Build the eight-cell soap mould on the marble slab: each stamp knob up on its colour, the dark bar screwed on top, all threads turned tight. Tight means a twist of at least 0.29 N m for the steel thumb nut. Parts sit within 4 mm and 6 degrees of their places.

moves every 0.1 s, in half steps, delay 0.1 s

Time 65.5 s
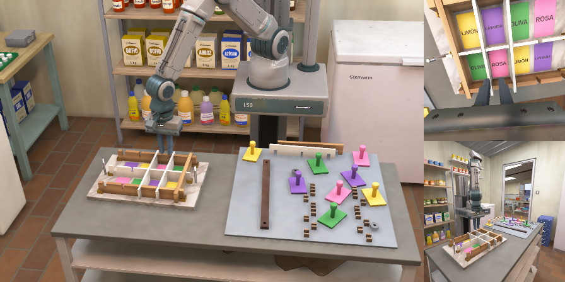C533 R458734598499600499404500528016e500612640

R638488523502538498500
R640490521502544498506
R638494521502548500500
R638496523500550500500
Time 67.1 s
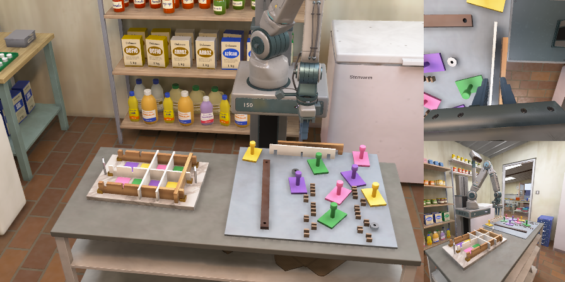C533 R573734617499600500506500600022e572595653

R578526513500514498500
R548526507
R520518504
hold
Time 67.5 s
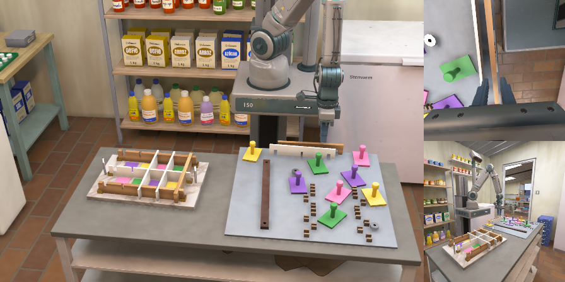C533 R588739619500600500515500599022e584599654

R500500500
hold
R500502498
R500518498
R500536498
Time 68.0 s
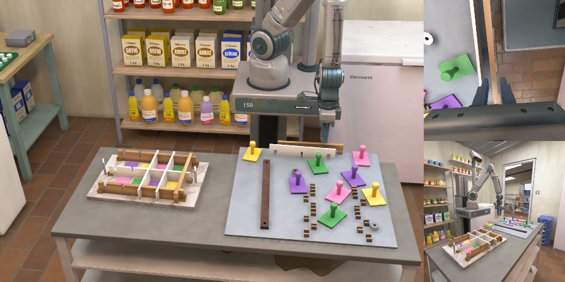C533 R588740619500600500514500599022e585600653

R500542500
R500534500
R500518500
hold
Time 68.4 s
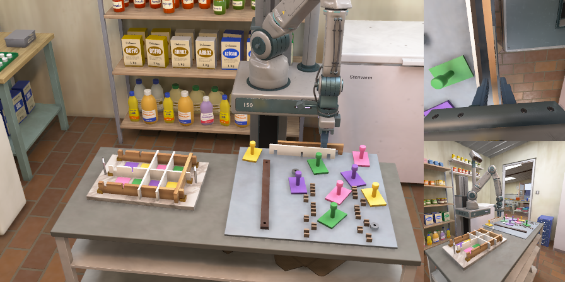C533 R588747619500600500514500599022e585604645

hold
R500498500500502500478
hold
R500500500
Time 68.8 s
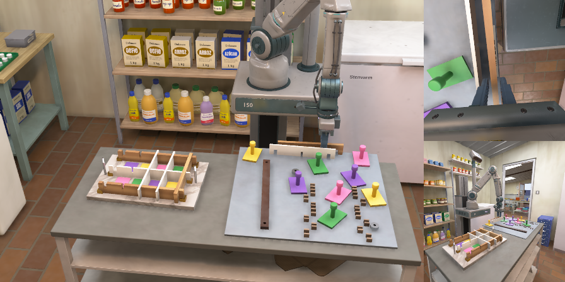C533 R588748619500600500515500599020e585605645

hold
hold
hold
R498484500
R498466500
